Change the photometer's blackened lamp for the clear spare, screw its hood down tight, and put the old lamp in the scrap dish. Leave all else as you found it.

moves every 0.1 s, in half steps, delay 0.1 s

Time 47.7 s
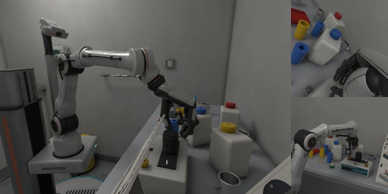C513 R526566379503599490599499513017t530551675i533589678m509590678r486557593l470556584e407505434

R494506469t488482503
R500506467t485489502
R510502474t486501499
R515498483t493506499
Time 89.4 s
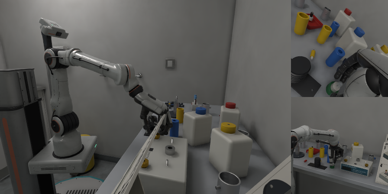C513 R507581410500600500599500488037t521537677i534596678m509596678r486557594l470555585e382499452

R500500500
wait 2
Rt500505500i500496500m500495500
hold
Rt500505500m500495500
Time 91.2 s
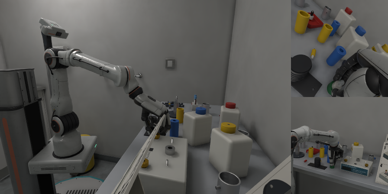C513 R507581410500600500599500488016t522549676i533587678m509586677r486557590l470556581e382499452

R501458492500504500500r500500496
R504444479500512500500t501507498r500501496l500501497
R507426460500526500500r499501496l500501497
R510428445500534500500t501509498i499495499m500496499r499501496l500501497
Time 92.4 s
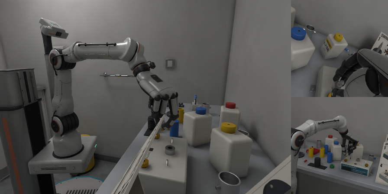C513 R512557380500600502572501430015t522549676i533586678m509585677r486560580l469560572e395500446

R512494441496536501500
R512494441498538500500
R510494441498538500500
R509494450498532500500
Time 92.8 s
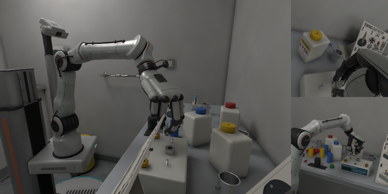C513 R515555366501600501549501413015t522549676i533586678m509585677r486560579l469560572e404503440

R506496464498522502500
R502498479498512502500
R501500492498506500500
Rt500509498i499495499m500495498r499501499
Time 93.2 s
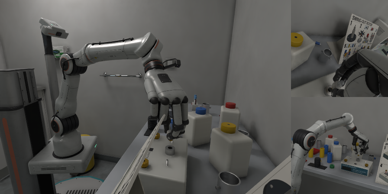C513 R516555359500600501535501406015t522549676i533586678m509585677r486560579l469560572e410505437

Rt500507498i499496499m500496498
hold
hold
R498506500i500496499
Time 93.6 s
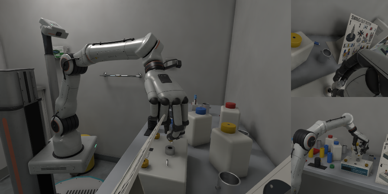C513 R516555359500600500534500406016t521548676i533586678m509585677r485561579l469560572e410505437

R498514500
R496520501
R496522503
R496516503
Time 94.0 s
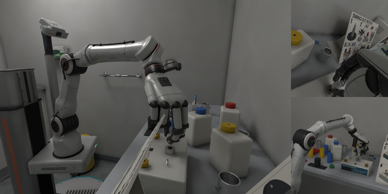C513 R516559359500600500535500406016t521548676i534586678m509585677r485561579l469560572e409505438

R498512500
R498508500
R498508500
R498506502
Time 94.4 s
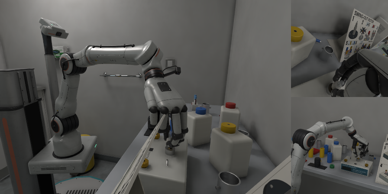C513 R516562359500600500535500406016t521548676i534586678m509585677r485561579l469560572e409505438

R498506500
hold
R498500500
hold
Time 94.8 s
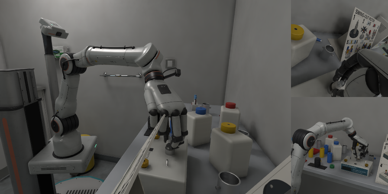C513 R516563359500600500535500406016t521548676i534586678m509585677r485561579l469560572e409505438

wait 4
R496498501t502508498
hold
hold
hold
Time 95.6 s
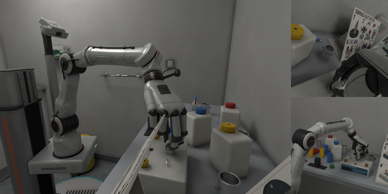C513 R516563359500600500535500406016t522548676i534586678m509585677r485561579l469560572e408505438

R498500500
R498504502
R498506502
R498506500
hold
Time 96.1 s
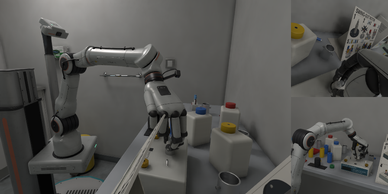C513 R516565359500600500535500406016t522548676i534586678m509585677r485561579l469560572e408505438

hold
R498498500500502500500t500506498i499497499m499497499
R498498500500504500500t500502500i500499500m500499500
R498500500500502500500t500499500i500501500m500501500
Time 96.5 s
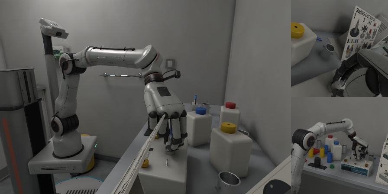C513 R516565359500600500534500406016t522548676i534586678m509585677r485561579l469560572e409505438

R498500500500496500500t500499500i500501500
Rt500498500i500502500m500502500
Rt500498500i500503500m500503500
Rt500494500i500506500m500507500r500499502l500499502
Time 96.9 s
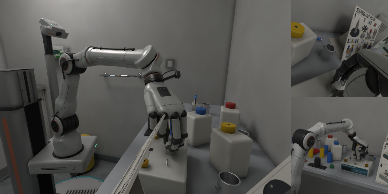C513 R516565359500600500535500406019t522546677i534588678m509586677r485561579l469560572e408505438

R498496502t500489500i500511500m500514501
R498482502t499485500i500514500m500516501r500497509l501497507
R498466500t499483500i500516500m500517501r500498506l502496506
R498450502t499486500i500512500m500512500r501496506l501498507
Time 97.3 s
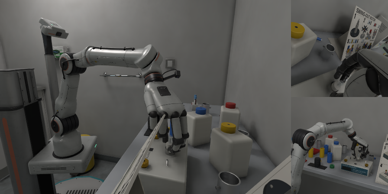C513 R516564359500600500535500406042t522535677i534599678m509599678r485559583l468558575e408505438

R497442505499502496500r501498505l501499505
R494448511500510488500l500501504
R489462520500518480500l501500503
R484472537500520476500r499501502
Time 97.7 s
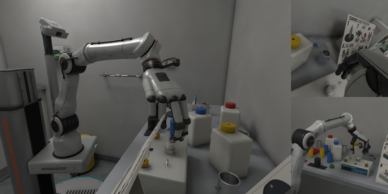C513 R516552361507600500530498404068t521522677i534611678m509611678r487556591l469556583e405503440

R477480555497522474500
R472488578497522472500r500501502
R471496597499522474500
R468500605500522476500
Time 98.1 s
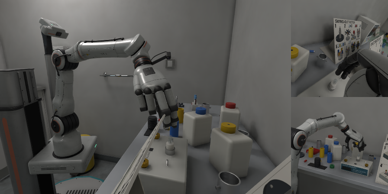C513 R512548375527596496512492401068t521521677i534611678m509611678r486557593l470556584e388499450

R469502607500522476500
R469502609502520475500
R469504611502520477500
R469504609502520477500
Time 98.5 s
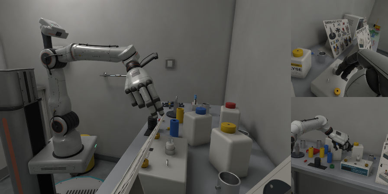C513 R506548398546588488494490401068t521521677i534611678m509611678r486557594l470556584e371499454

R471506609502520477500
R473512607502520477500
R474524602502520477500
R476542594502518479500
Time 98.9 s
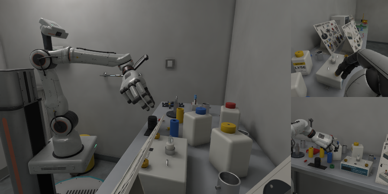C513 R500549422560577479476492403068t521521677i534611678m509611678r486557594l470556584e365500450

R479558585502518479500
R483564572503516481500
R486562559503512485500
R489546541503508491500
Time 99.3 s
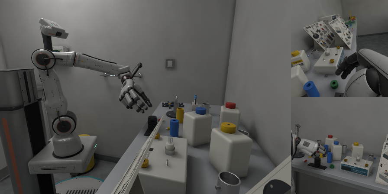C513 R496561439568566470462497408068t521521677i534611678m509611678r486557594l470556584e371499449

R494528523501506496500
R498512511
hold
hold
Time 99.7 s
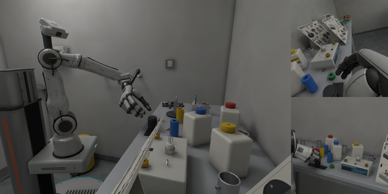C513 R495566444570564467458499409068t521521677i534611678m509611678r486557594l470556584e374499450

hold
hold
hold
R502500498
hold
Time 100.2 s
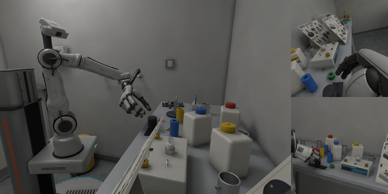C513 R495566444570564468458499409068t521521677i534611678m509611678r486557594l470556584e374499450

hold
R500500500
hold
R500502498
R504508497
R509518494502500500500
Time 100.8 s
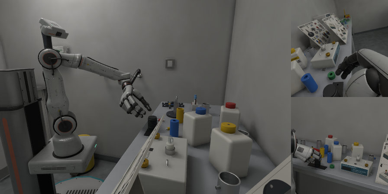C513 R495567444570564468458499409068t521521677i534611678m509611678r486557594l470556584e375499450

R517530491
R521538490502502500500
R523534490
R521526490
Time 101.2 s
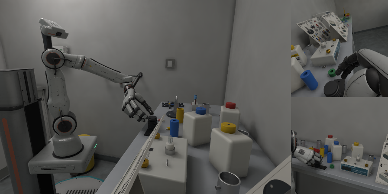C513 R499573442569564468458500409068t521521677i534611678m509611678r486557594l470556584e378499452

R517516491
R511510492
R505504495
hold
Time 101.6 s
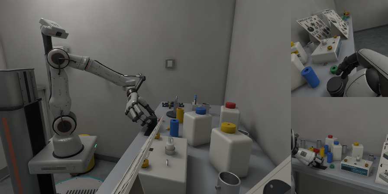C513 R503577440569564468458500409068t521521677i534611678m509611678r486557594l470556584e383499454

hold
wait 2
Rt500505500i500495500m500495500
hold
Rt500505500i500495500m500495500
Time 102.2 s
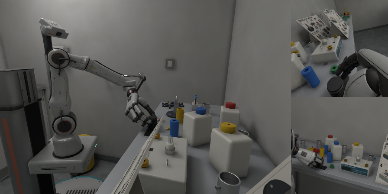C513 R503577440569564468458501409061t521525677i534607678m509608678r486557594l470556584e383499454

Rt500505500i500494500m500495500
Ri500494500m500495500
Rt500504500i500494500m500495500
Rt500504500i500494500m500495500
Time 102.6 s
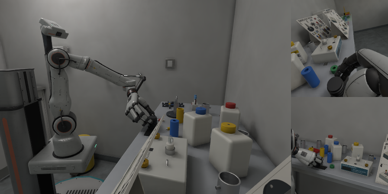C513 R503577440569564468458501409050t521529677i534600678m509602678r486557594l470556584e383499454

Rt500505500i500494500m500495500
Rt500501500i500499500m500495500
Rm500495500
Rt500506499i499495499m500498499
Rt501517497i499490498m500495498r499501497l500500497
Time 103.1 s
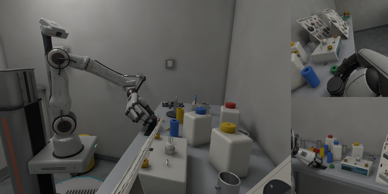C513 R503577440569564468458501409046t521530677i534598678m509597678r486557594l470556584e383499454

Rt502526494i498487497m499491496r500500496l501500496
Rt502528493i498486496m499490496r500500496
R498492500m499489496r500500496l501501496
R498480500r500500496
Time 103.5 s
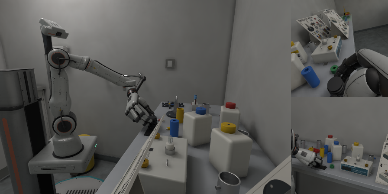C513 R503577440569565468458500409042t520533677i534596678m508596677r486557589l470556580e383499454

R499460496i498486497r500500496l501501497
R501444492r500501496l500501497
R502430479
R506422464r499501496l500501497
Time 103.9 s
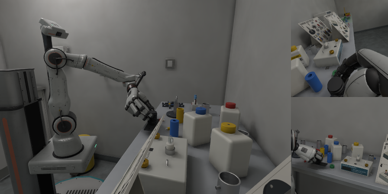C513 R503566438569565468458501409042t520533677i534597678m508596677r486558584l470557576e378499452

R506420454
R505422450r499501497l500501497
R506428446
R508442442r500502498l500501498
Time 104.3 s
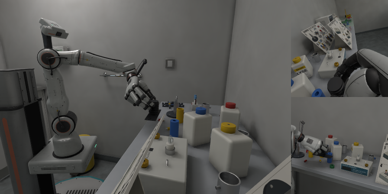C513 R505551429569565469458501409042t520533677i534597678m508596677r486558581l469558573e374499451

R508454433
R509466427
R510480421498502498500r499502499
R511490415
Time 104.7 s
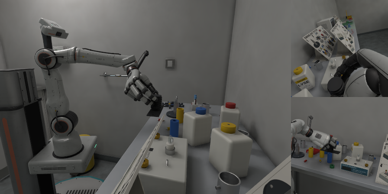C513 R507541411569565469458501409042t520533677i534597678m508596677r486560579l469559572e371499452

R512498410
R512500408500502498500
R512500408500504498500
R510500409
